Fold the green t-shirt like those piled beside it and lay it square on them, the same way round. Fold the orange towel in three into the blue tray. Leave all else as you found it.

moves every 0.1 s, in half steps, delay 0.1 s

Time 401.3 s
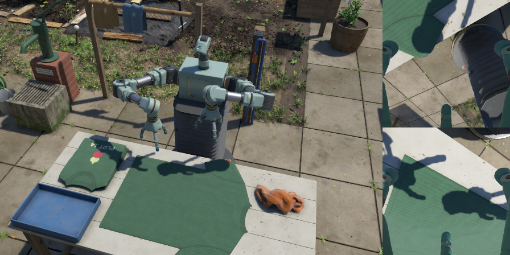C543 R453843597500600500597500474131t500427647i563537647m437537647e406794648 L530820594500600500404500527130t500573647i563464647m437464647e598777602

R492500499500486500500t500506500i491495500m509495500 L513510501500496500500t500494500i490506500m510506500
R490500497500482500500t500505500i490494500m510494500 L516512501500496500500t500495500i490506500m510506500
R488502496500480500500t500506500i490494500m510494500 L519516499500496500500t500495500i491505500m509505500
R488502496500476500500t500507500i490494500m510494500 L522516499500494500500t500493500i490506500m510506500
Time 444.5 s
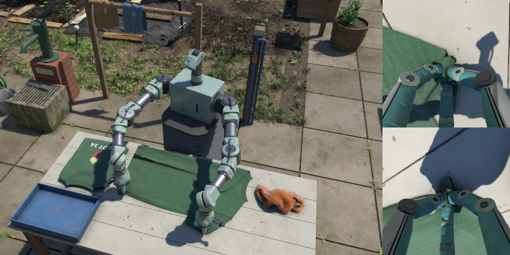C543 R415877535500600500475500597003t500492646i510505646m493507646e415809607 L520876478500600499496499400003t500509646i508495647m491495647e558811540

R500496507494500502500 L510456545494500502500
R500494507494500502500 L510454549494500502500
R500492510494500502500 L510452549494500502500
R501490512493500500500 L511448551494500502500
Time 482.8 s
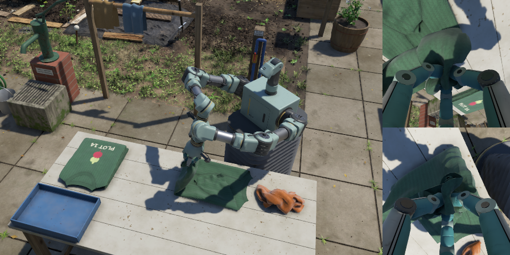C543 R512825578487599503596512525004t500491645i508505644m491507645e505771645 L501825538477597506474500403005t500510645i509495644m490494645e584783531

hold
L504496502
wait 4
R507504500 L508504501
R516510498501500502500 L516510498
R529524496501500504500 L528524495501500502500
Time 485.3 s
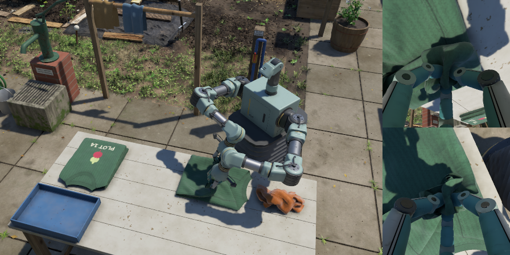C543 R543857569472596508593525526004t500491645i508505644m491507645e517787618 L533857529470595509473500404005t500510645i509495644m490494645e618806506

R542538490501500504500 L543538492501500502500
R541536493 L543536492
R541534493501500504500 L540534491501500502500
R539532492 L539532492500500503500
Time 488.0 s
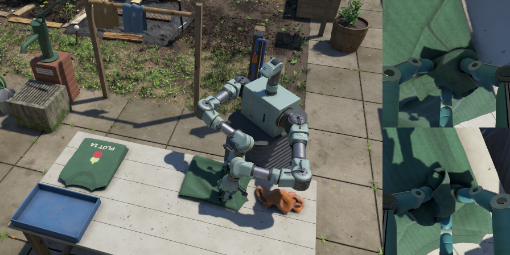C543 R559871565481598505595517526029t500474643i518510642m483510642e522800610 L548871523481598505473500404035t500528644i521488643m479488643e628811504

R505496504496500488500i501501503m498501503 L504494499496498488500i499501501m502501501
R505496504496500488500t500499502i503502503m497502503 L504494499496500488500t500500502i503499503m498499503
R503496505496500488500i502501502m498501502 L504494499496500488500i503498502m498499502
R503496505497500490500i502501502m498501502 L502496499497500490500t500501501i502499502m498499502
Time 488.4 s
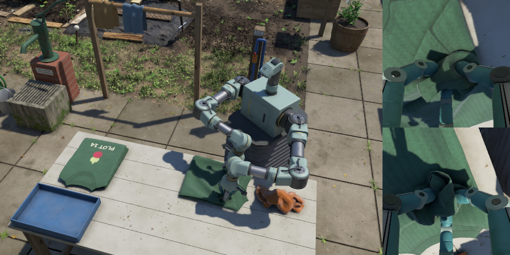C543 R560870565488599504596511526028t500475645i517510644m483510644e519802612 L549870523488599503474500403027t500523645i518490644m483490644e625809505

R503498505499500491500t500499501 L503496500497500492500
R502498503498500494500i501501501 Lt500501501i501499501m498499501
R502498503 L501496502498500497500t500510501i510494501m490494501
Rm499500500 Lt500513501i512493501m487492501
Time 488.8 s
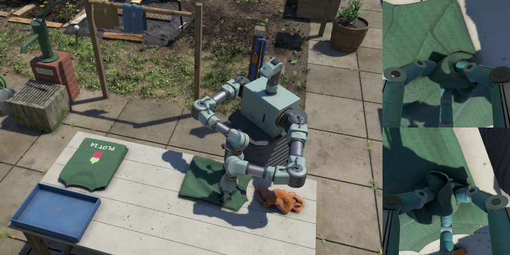C543 R561870565493600502596506526031t500474646i519511646m481511646e516804614 L549870522492600502474500403035t500526646i522488646m479488646e622807505

Lm489494501
Ri501500500 L501498502
hold
Ri501500501
hold
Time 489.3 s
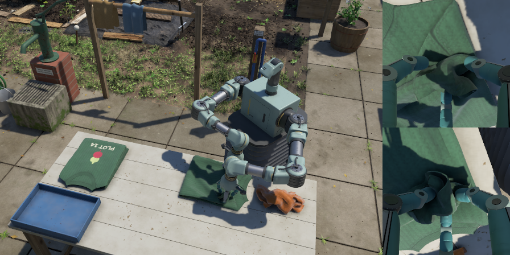C543 R561870565493600502596506526032t500474646i520511646m480511646e516804614 L549870522493600502474500403057t500537647i531482646m468482647e622807505

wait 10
Lt500501500i501499500m499499500
R502498503499500498500t500498501i502501500m498502501 Lt500504500i504498500m496498500
R505498504499500496500t500492501i508505500m492505501 L504498502500500497500
R510498503498500494500t500487500i513508500m487508501 L507498500498500494500
R511498502498500494500t500488500i513508500m487507500 L510500497499500491500m499499500
R516500501497500492500m491505500 L514500495497500492500
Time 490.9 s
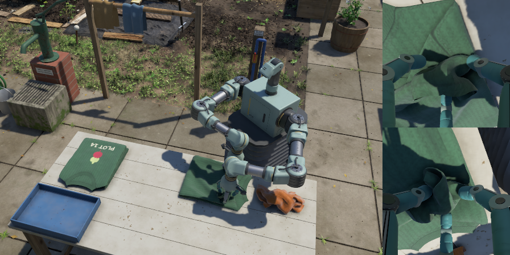C543 R562870565495600502597504526053t500464647i529517647m471517647e516805615 L550870522495600502474500403065t500541647i535480646m465480647e621806506

R517500503499500491500 L517500496497502492500
R520500501 L518500494498502494500
R520498501498500494500 L521498495498500494500
R523498498 L523498494
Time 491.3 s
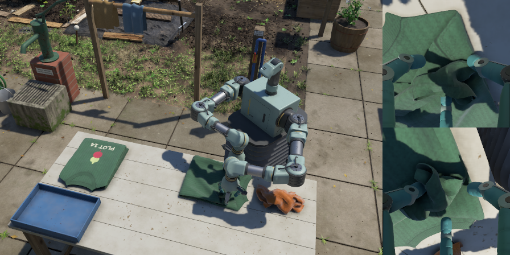C543 R564871565499600501597501525065t500460647i535521647m465520647e516807615 L552871521498600500473500404065t500541647i535480646m465480647e622806506

R526498499 L525498494
R530498498 L527496493
R532498497 L531496492
R535496495 L535496490
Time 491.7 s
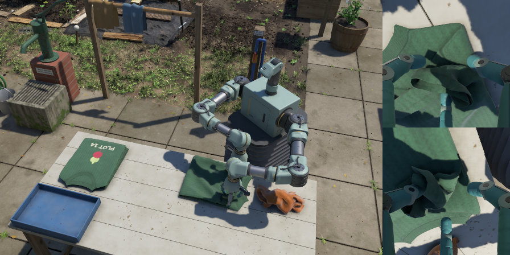C543 R568871565501600500597499525066t500459647i535521647m465520647e518808613 L556871519500600500474500403065t500541647i535480646m465480647e625805505

R538496495 L537496491
R538496495 L539496492
R538496495 L539496492
R538496495 L539496492
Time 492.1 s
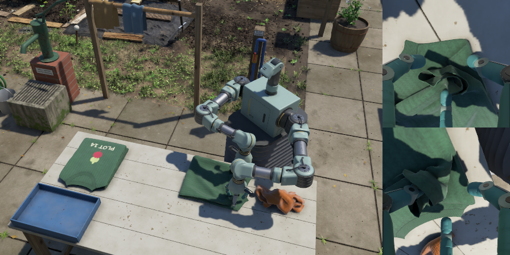C543 R574871563501600500597499525066t500459647i535521647m465520647e522808610 L562871517500600500474500403065t500541647i535480646m465480647e631805504

R538496495 L536496492
R534496496 L533496494
R529494496 L528494495
R525488497e521500488 L524486495
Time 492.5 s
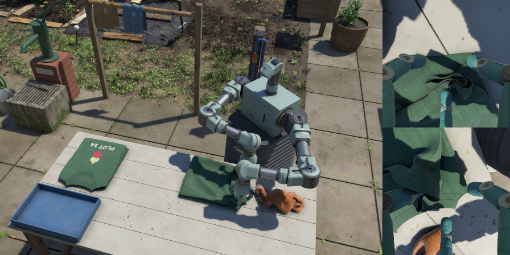C543 R581870562501600500597499525066t500459647i535521647m465520647e526808606 L568871515500600500474500403065t500541647i535480646m465480647e637805503

R520478498e519496489 L522478497e520486501
R519468499 L520466498e518480502
R516456498 L519456499e514472502
R514460500 L513460501e511480502
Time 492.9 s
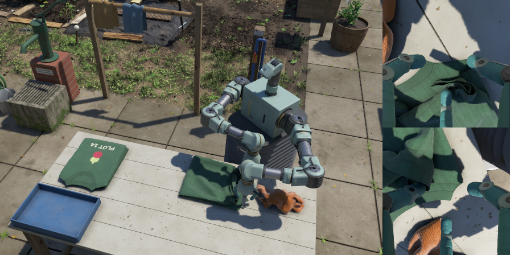C543 R585867561501600500597499525066t500459647i535521647m465520647e529806604 L572867514500600500474500403065t500541647i535480646m465480647e642803503

R512466499 L510468500e508488501
R506478501 L506478501
hold
hold
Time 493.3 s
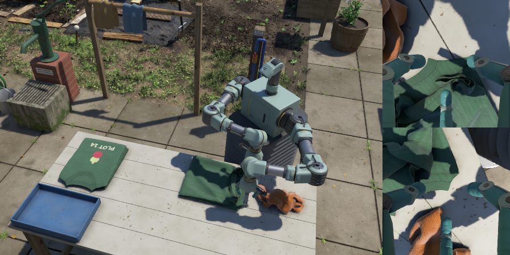C543 R586862560501600500597499525066t500459647i535521647m465520647e531803604 L574863514500600500474500403065t500541647i535480646m465480647e643801504

hold
R494496502t500504500i496498500m504498500 L495496506t500496500i497502500m504502500
R484496502498500501500t500512500i490494500m510494500 L485496510502502499500t500488500i490506500m510506500
R470494502497500502500t500512500i490494500m510494500 L471494518504502499500t500488500i490506500m510506500
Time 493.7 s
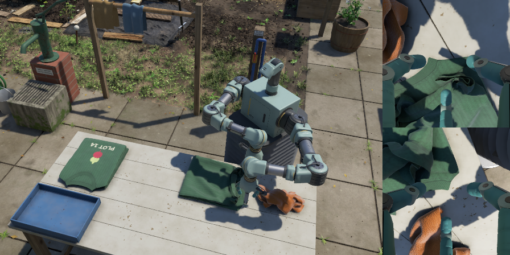C543 R585862560501600500597500525057t500464647i532519647m468518647e530803604 L573862514500600500474500403057t500536647i532482646m468482647e642801504

R453492504494500502500t500513500i490494500m511494500 L459494522t500488500i490506500m510506500
R441490503494500502500t500513500i490494500m511494500 L446492528506500498500t500488500i490506500m511506500
R432490501494500502500t500513500i489494500m511494500 L440494533506500498500t500488500i490506500m511506500
R428490499492500503500t500511500i489494500m511494500 L437492535508500497500t500488500i489506500m511506500
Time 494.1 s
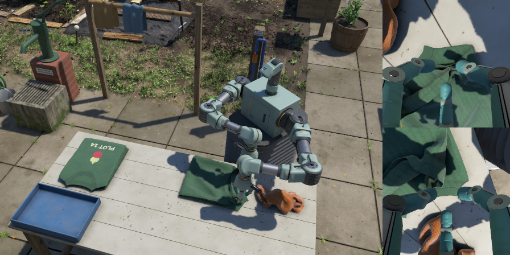C543 R577861560499600497597501525026t500481647i519511647m481511647e524802608 L565862518501600504473504404027t500520647i520489647m481489647e634800504

R428490499492500503500t500506500i493496500m505497500 L438494534507500500500t500495500i491505500m505503500
R434492500492500503500t500503500i495497500m505497500 L443494533507500500500t500496500i495502500m505503500
R441494500492500503500t500504499i496497498m505497498 L449496531507500500500t500497499i496502498m504503498
R448498500494500502500t500509496i490494494m511494494 L456498528506500498500t500489495i489506493m513508493
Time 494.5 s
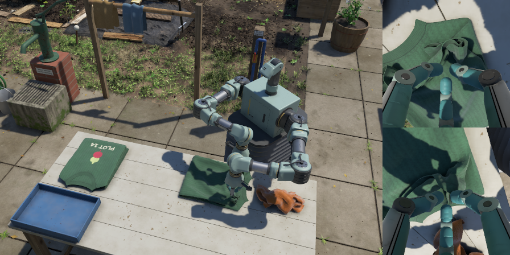C543 R566860560498600493597504525012t500487647i512507647m488507647e519800613 L556861523502600507473508404012t500513647i512493647m487493647e626800505

R454502498494500502500t500500499i499499500m501499500 L461500525t500497499i496503498m505503498
R459508497494500502500t500497501 L466506524504500499500t500494497i491505495m509505495
R462514498494500502500 L469510525504500499500t500504502i503498503m496498503
R467518499494500502500 L472514522504500499500
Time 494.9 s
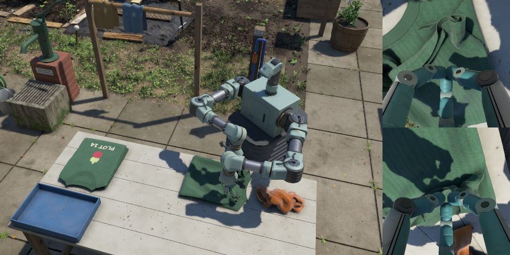C543 R559861559497599490597506525006t500489646i510506646m491505646e514801617 L550862527503599510473511404000t500508645i507496644m494497644e618801507

R470522499 L475516520504500499500
R477522499496500501500 L482518515504500499500i502499501
R483524500 L486518512
R491524501 L494520509
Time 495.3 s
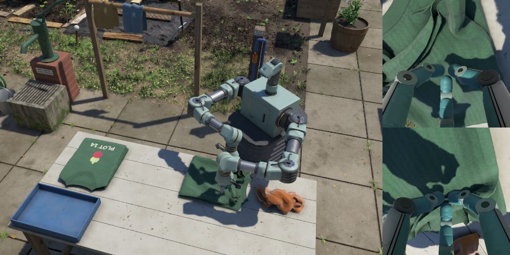C543 R554865558496599487597507525008t500488647i510506647m490506647e511803620 L546865530504599513473514405007t500512646i510494646m490494647e613803508

R497526502 L499522506
R501526502 L501526502
R502526503 L503526500
R504522502 L503524500
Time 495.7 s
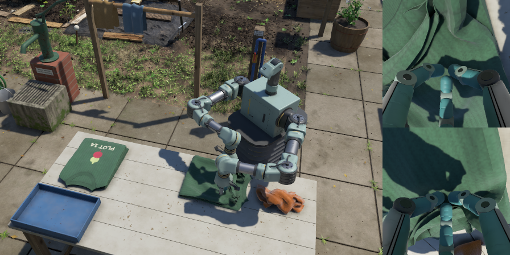C543 R553869558496599487597507525008t500488647i510506647m490506647e510807620 L545869530504599514473514405008t500512646i510494647m490494647e612806509

R504518502 L503518498
R508510501 L505510497
R512506504500500500500 L510506493
R522502504503500500500 L516502488496500501500
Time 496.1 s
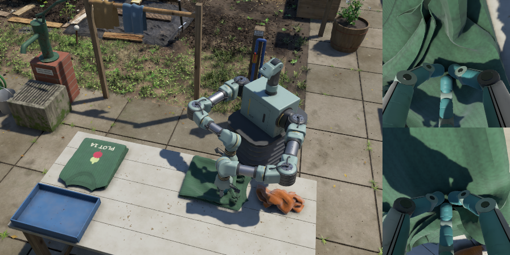C543 R554873558496599487597507525008t500488647i510506647m490506647e511809619 L546873529504599513473514405008t500512646i510494647m490494647e613808508

R528500505504500499500 L523500481
R538498505506500498500 L529498475494500502500
R543498506506500498500 L531498471494500502500
R547498508508500497500 L532498470491500501500
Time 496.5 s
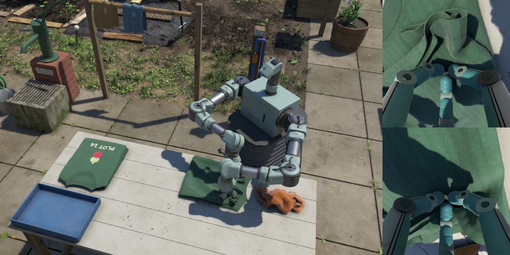C543 R558873558497599489597506525008t500488647i510506647m490506647e513809617 L549873526503599511473512404008t500512646i510494647m490494647e616808507

R547500511508500497500 L534498469491500501500
R544498510506500498500 L534498469491500501500
R544498513506500498500 L532498470494500502500
R540498516506500498500 L530498469494500502500
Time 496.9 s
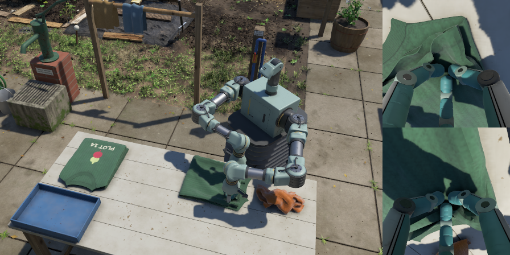C543 R566873559498600493597503525008t500488647i510506647m490506647e517810613 L555873520502600507473507404008t500512646i510494647m490494647e622807505

R539498521 L528498470494500502500
R540500526504500499500 L529498468
R542498532504500499500 L529498468496500501500
R543498536504500499500 L530498466496500501500
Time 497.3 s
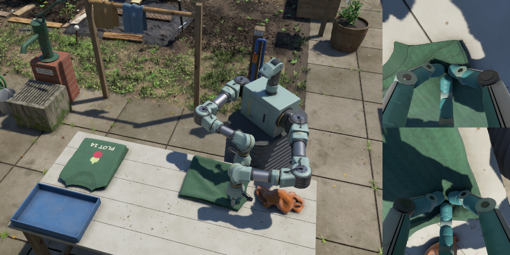C543 R573874562499600496597502525008t500488647i510506647m490506647e520810611 L559874514501600504473504404008t500512646i510494647m490494647e628807504

R542498539504500499500 L529498468496500501500
R537498538504500499500 L528498470496500501500
R534498535 L523496474496500501500
R528498529 L521496478
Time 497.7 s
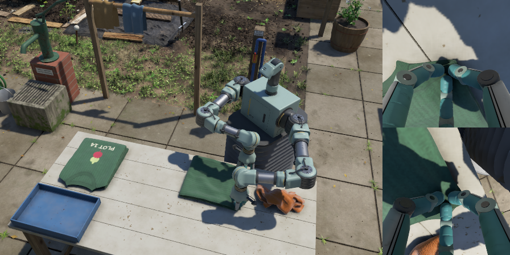C543 R580874568499600499597501525008t500488647i510506647m490506647e522810609 L564874508500600502473502404008t500512646i510494647m489494647e633807504

R523498523502500499500 L517494483
R516488516 L514488488
R510478510e502496499 L509476491
R506462505e500488500 L508462494
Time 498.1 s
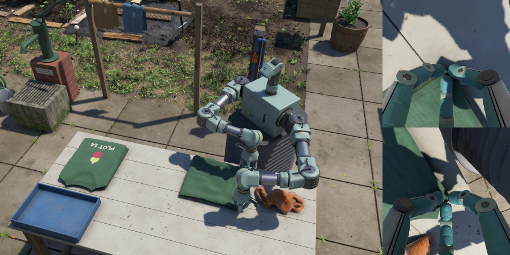C543 R583873571500600500597500525008t500488647i510506647m490506647e524811608 L566873505500600501473501404008t500512646i510494647m489494647e636806503

R505452504e500480500 L505452497
R505452504e506470498 L505452497
R505460504e504472499 L503460500
R503476505e504484499 L503474500
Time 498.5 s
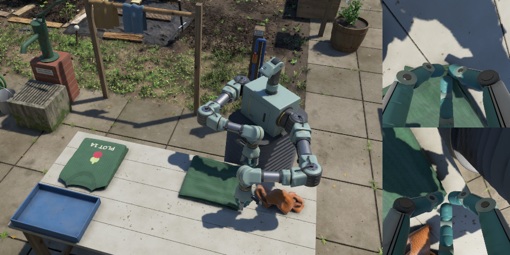C543 R584866572500600500597500525008t500488647i510506647m490506647e524808608 L567866504500600500473500404008t500512646i510494647m489494647e637803503

hold
hold
hold
hold
R497498500500498500500t500492500i507504500m493505500 L499498506498502501500t500508500i507496500m493495500
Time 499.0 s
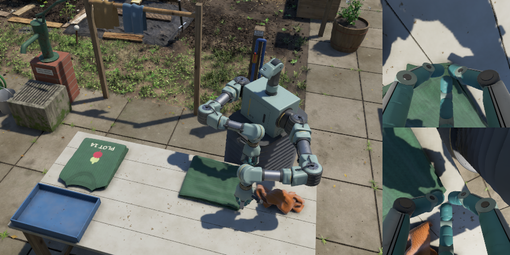C543 R585864572500600500597500525008t500488647i510506647m490506647e525805608 L567864504500600501473501404008t500512646i510494647m489494647e638802504

R494498499500494500500t500483500i514509500m485509500 L495498511498504501500t500517500i515492500m486491500
R488498496500490500500t500481500i517510500m483510500 L492496516500508500500t500519500i517490500m483490500
R484496494500486500500 L486496522500514500500
R479496491500482500500m493504500 L482496527500518500500
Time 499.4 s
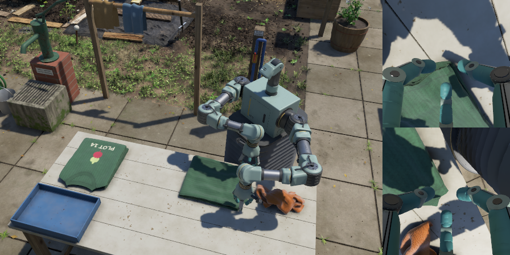C543 R583864571500600500596500529041t500471647i524514647m476514647e524805608 L567864505500600500471500404041t500529647i524486646m476486647e637802504

R477498489500480500500t500498500 L480498531498522501500
R476500487500476500500 L481500533500524500500
R476504487500474500500 L480502534500526500500
R475506489500470500500 L480504531500528500500
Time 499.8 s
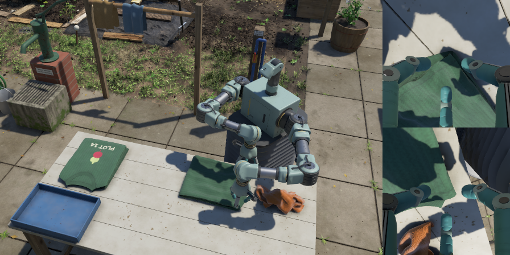C543 R580864569500600500592500540050t500467647i528516647m472517647e523804609 L563864510500600500459500409050t500533646i528484647m471484647e634801504

R476508490499470498500 L482508530498530501500
R479508491499470498500 L484510529498530501500
R483510493500472500500 L486512525500528500500
R485512493500474500500 L489512520500526500500
